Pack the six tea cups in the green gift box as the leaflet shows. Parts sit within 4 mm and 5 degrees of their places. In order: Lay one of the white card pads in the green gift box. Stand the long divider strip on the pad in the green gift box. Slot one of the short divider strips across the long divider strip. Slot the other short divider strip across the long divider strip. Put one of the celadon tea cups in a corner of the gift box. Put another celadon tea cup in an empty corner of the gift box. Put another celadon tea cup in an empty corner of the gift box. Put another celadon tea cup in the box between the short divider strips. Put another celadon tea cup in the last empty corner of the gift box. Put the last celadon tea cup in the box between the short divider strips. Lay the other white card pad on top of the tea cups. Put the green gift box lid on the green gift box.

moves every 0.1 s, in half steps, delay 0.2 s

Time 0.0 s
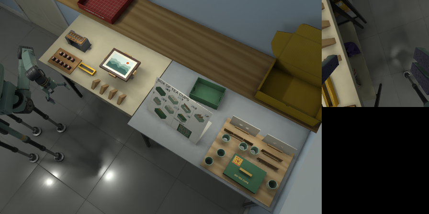C567 R303889440533593484423517438120e235873515

hold
R500496500
R500484500e500484500
R500468500e500466500
R500452500e500452500
R500446500e500450498
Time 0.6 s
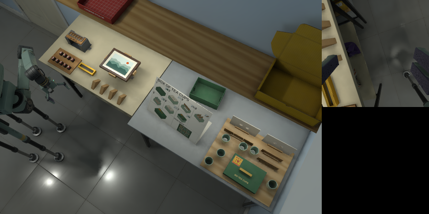C567 R303886440533593484423517438120e235872515

R500446500e502450498
R500452500e502454498
R500456500e500456500
R500456500e500456500
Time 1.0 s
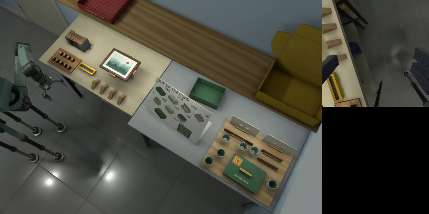C567 R303876440533593484423517438120e236862515

R500456500e500456500
R500458500e500458500
R500464500e500460502
R500474500e497466504
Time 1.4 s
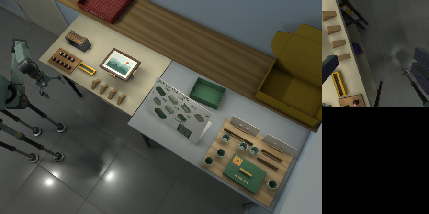C567 R303866440533593484423517438120e236852515

hold
hold
hold
hold
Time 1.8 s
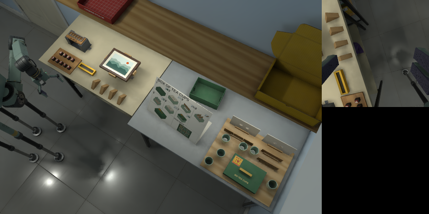C567 R303862440533593484423517438120e235846515

hold
R500498500
R503494496500500498500
R507482491497504493500
R513464480496506487500e522502499
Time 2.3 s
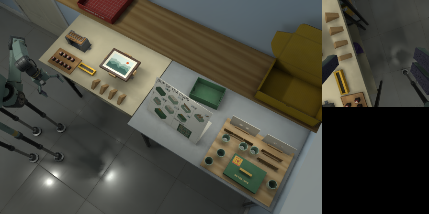C567 R303862440533593484423517438120e235846515

R519446471493510481500e535504497
R523426459490512476500e545504495
R524406453484514471500e552506492
R519388446479518464500e561506487
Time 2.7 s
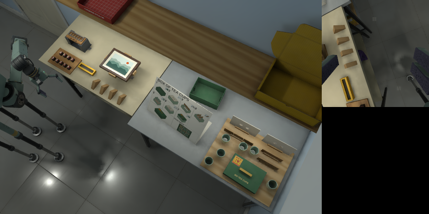C567 R306853435542588479422523442120e239846515

R511368441476520460500e567506484
R500348437468524457500e576508478
R487338443464526458500e581510472
R473326455458528459500e588512467
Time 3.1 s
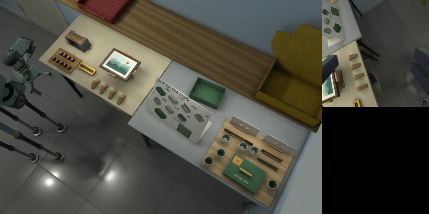C567 R309829424558571461422534447120e251847512

R460318471452530460500e591512460
R453316493445532463500e593516452
R449318518440532466500e592518444
R451328543436534472500e591520437
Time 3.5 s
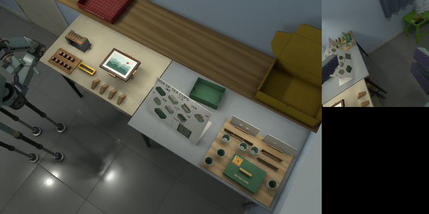C567 R302793416562538432423541452120e269848505

R459342566433534477500e588520431
R476360589431536485500e585520424
R496382605434536492500e577520419
R518402616434536498500e572518416
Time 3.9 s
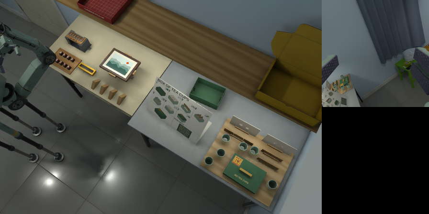C567 R293760426547493412418533454120e286851493

R543428614439534503500e564520413
R566448610442534509500e558520412
R582470596448534512500e550520415
R594486584451532515500e543520418
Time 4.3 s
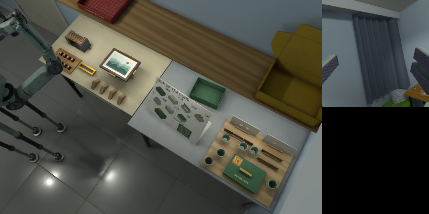C567 R298741449524454415407516465120e301854476

R601500566457530516500e534520424
R601508550463526516500e527516429
R592514535471522516500e520514438
R579516523477518515500e516510450
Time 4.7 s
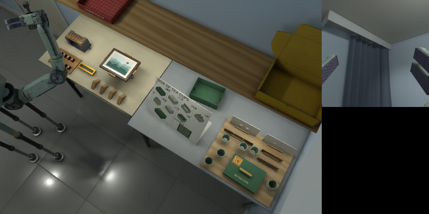C567 R317739464512431429401498485120e309857460

R563516512482514511500e512510459
R547512507487510508500e509508471
R526506502493506505500e504504485
R510502502
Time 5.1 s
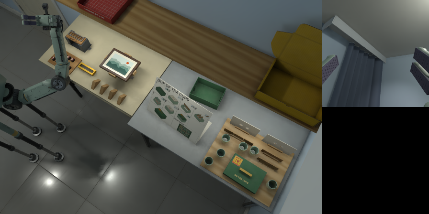C567 R332742469510422439401487499120e312859450

hold
hold
hold
hold
R498498500498500500500
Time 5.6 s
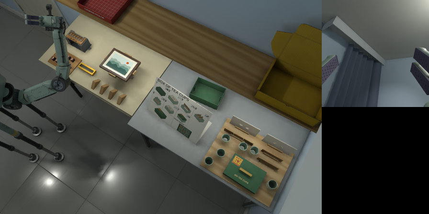C567 R334743469511421440401486501120e313860448

R496492501494500497500
R493486503488502496500
R491478507485502494500
R486474510479502493500
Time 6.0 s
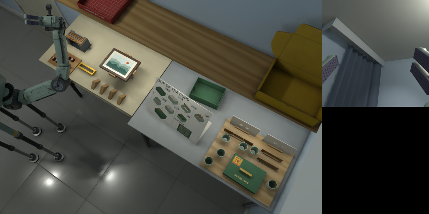C567 R334742469510419442401487501120e313860447

R483468516471504491500
R480466521465506490500
R480468527461506490500e502500448
R476472537455508491500e502502446
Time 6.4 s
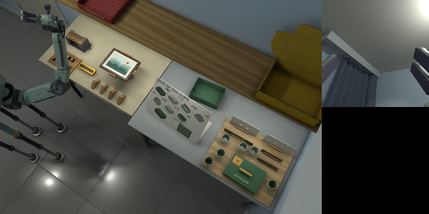C567 R331736472504410456400493506120e314859441

R477478545451510492500e500500437
R480486551445512491500e497496429
R482500560440512493500e492496420
R487516567434514496500e489496415
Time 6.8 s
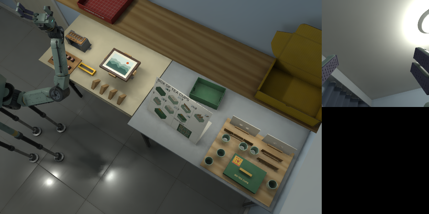C567 R326731479497401486401502512120e314858431

R495536572431518499500e483496412
R505556572429520503500e478494409
R517580572426524505500e472492409
R529600563424526508500e466490408
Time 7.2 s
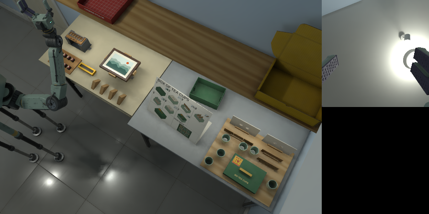C567 R324735493496405531403511520120e312858415

R540624553421528512500e460488409
R549644534420530518500e454490408
R559662513422536522500e447492409
R558676493424536522500e443490414
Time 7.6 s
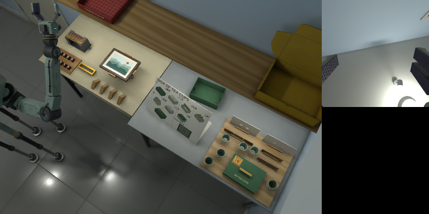C567 R331756505511433574406518530120e306857397

R562682465425538525500e443494424
R560686443429538529500e442496430
R553684419432540532500e441496436
R546682400434542534500e438492442
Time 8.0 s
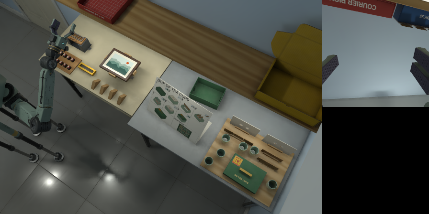C567 R343792501540482590413522544120e294855379

R537680380438544537500e437490448
R522668370443544538500e438490454
R508652361448544536500e441490460
R495632362452542535500e444488467
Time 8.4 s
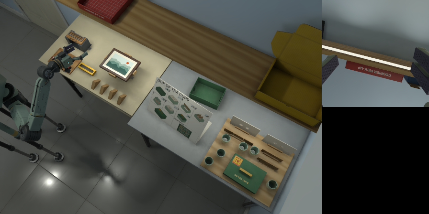C567 R352829480563531571423524558120e282855366

R483618362454540533500e448488472
R474602366459538530500e451490476
R467586373463536527500e453490478
R465568389468532523500e460490484
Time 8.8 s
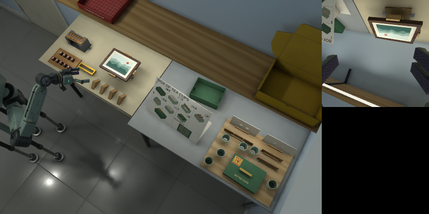C567 R350856451568564536435529571120e270855358

R465556403472528522500e466490487
R466544418477526519500e471492489
R470532435482520513500e477494492
R475522452486516510500e483494495
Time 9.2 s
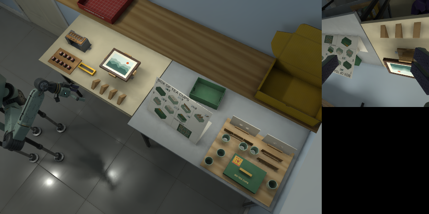C567 R343870429562578507446535577120e260854353

R483514469491510509500e490494498
R492508485
R499502494498502502500
R500500500
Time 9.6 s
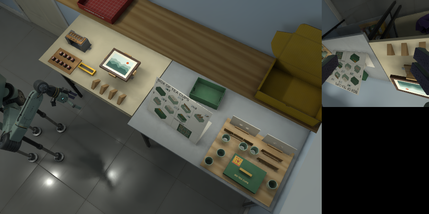C567 R338874420556582494451539578120e256853352

hold
hold
hold
B501499500
B502497501
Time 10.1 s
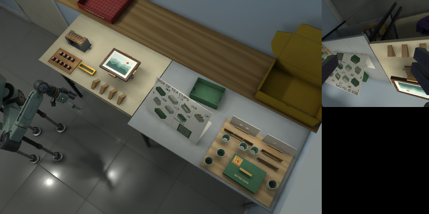C567 R338874419556582494452539579120e256853352

B503495502
B504493503
B506492503
B507490504
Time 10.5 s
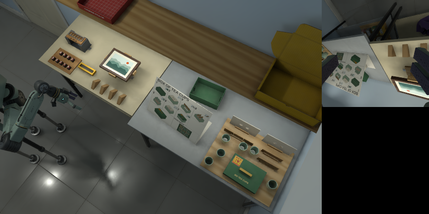C567 R339874419556582494452539578120e257853351

B508488505
B509486506
B510485506
B512483507
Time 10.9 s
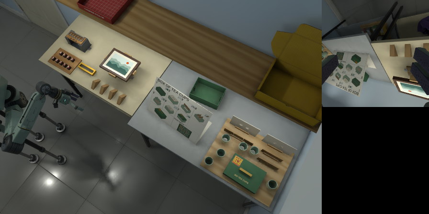C567 R342874417556582495451539578120e261853348

B513482507
B514480508
B514478508
B515477509
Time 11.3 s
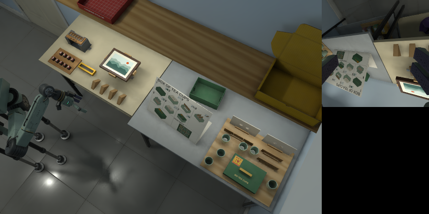C567 R348874413557582496449539577120e268853344

B517475510
B519474511
B520472512
B520471512
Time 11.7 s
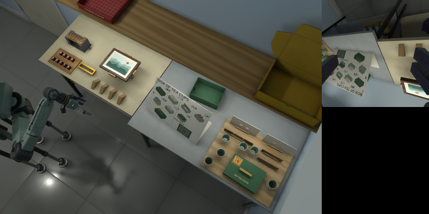C567 R355874409557582497447539575120e276853337

B521469512
B522467513
B523466514
B524465514
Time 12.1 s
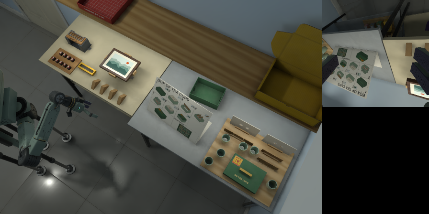C567 R365874404557582499445539574120e289853330

B525464514
B526463515
B527461516
B527460516
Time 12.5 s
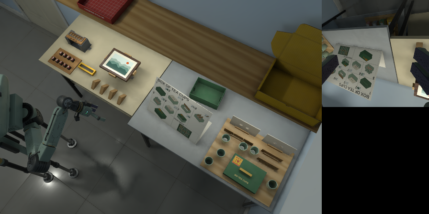C567 R377874398557582501442539571120e303853321

B528459516
B528459516
R500500500 B530457517
B530456518
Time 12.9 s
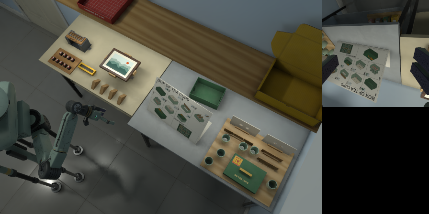C567 R390874392557582504439539569120e320853312

B531456518
B531456518
B532454519
B532454518
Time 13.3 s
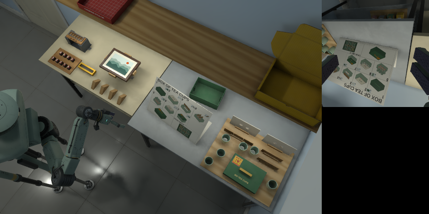C567 R406874386556582507435539565120e339853303

B533453519
B533453519
B533452520
B533452519
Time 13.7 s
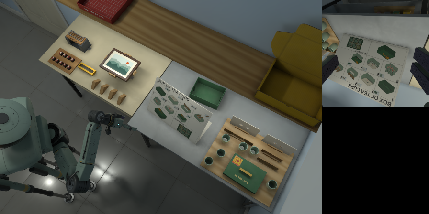C567 R422874381556582510432539562120e360853294

B534451520
B534451520
B535450520
B535450520
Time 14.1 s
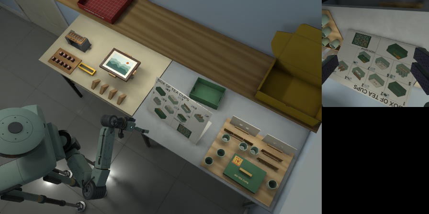C567 R440874377555582513428539558120e383853287

B535450520
B534451520
B534450520
B534451519
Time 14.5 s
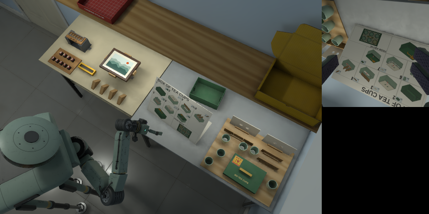C567 R458874373554582516425539554120e406853280

B534451520
B534451520
B534451520
B534452519
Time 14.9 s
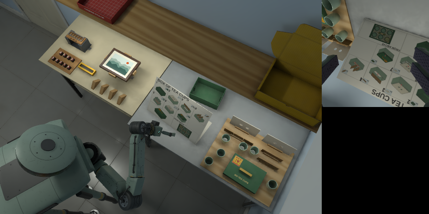C567 R476874370553582519422539549120e430853274

B534452519
B533453519
B533453519
B533453519
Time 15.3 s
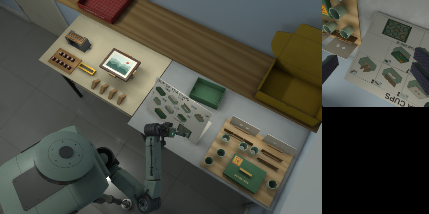C567 R494874369552582522420539545120e453853270

B532454519
B531454519
B531455518
B530456517
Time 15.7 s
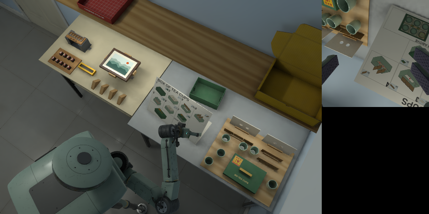C567 R512874368551582525417539541120e476853268

B529458517
B529459517
B529459517
B527461516
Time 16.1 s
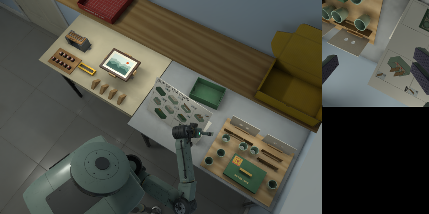C567 R528874369550582527415539536120e497853266

B527461516
B526462515
B525463514
B524465514
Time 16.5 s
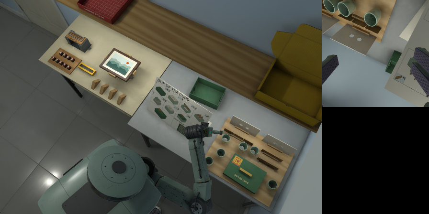C567 R542874370548582530414539533120e517853266

B523467513
B522467513
B521469512
B521470513
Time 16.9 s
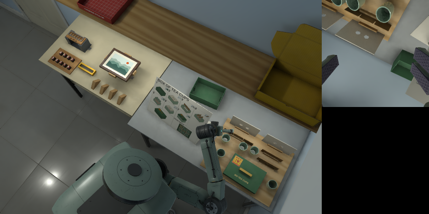C567 R556874371547582531413539529120e535853267

B519472511
B518473511
B517475510
B517476510
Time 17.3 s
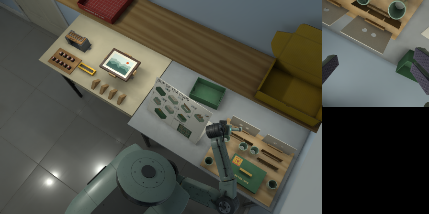C567 R566874373546582533412539526120e549853268

B515478509
B514479508
B513481507
B512483507
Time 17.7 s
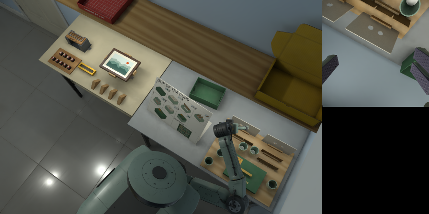C567 R575874374545582534411539524120e561853269

B511485507
B509486506
B508488504
B507489504
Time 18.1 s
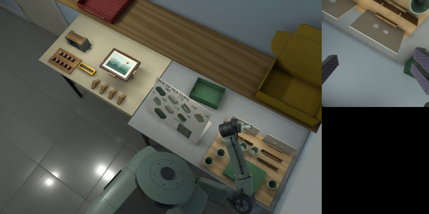C567 R581874376544582535411539522120e570853270

B506491503
B504493503
B503495502
B502497502
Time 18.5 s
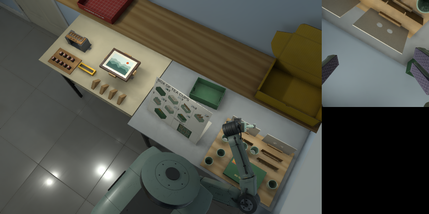C567 R585874376544582536410539521120e575853271

hold
hold
hold
E495502
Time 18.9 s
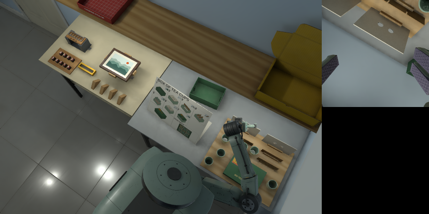C567 R586874377544582536410539521120e577853271

E474512
E445524
E422535
E417537
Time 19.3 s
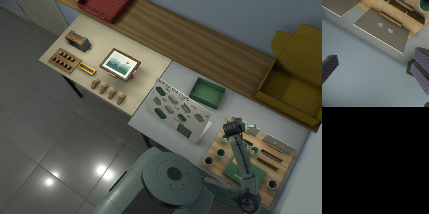C567 R586874377544582536410539521120e576853271

E437528
hold
hold
hold
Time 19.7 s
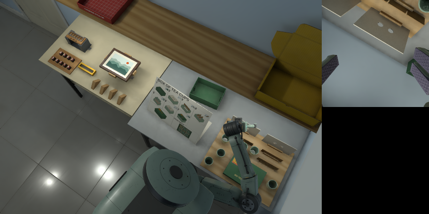C567 R586874377544582536410539521120e577853271

hold
hold
hold
R520504491497490498460
R540508482492480495460
